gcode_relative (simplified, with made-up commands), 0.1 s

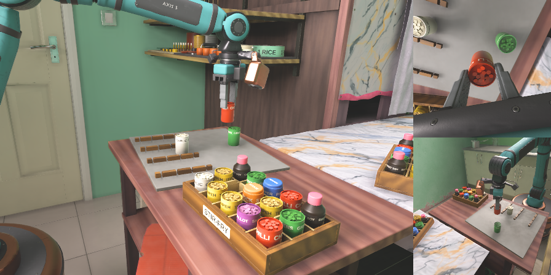R 821 -102 165, 0 1 -100, 90 43 0, 40. Camera 332 -891 347, 44 84 -31, 89 -46 2

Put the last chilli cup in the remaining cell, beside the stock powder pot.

G91 G1 X-9.3 Y-18.0 Z-0.5 A0.0 B0.0 C6.9 S35.7
